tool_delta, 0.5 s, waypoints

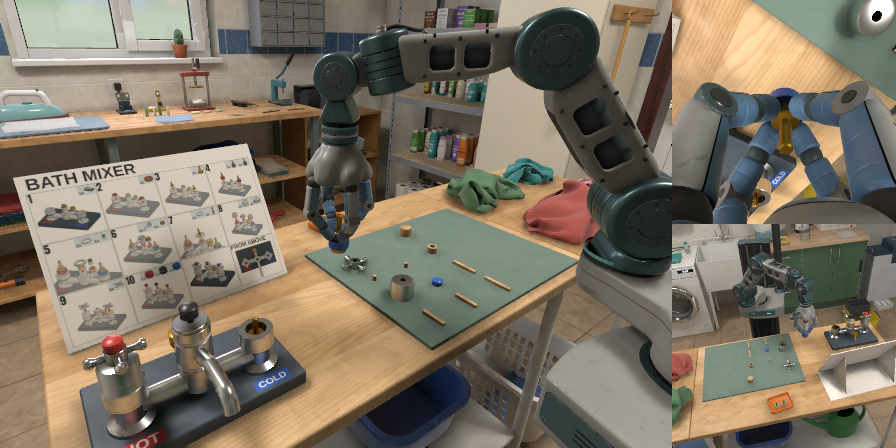R 9 311 664, 0 100 1, 41 0 -91, 17, tips 0 -18 157, 19 0 157, 0 18 157, -17 0 157. Base. Camera 478, 1 41 91, 100 -2 0

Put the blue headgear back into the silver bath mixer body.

R355591485500499432486t500522487i468500479m500467477r532500478 B500500500
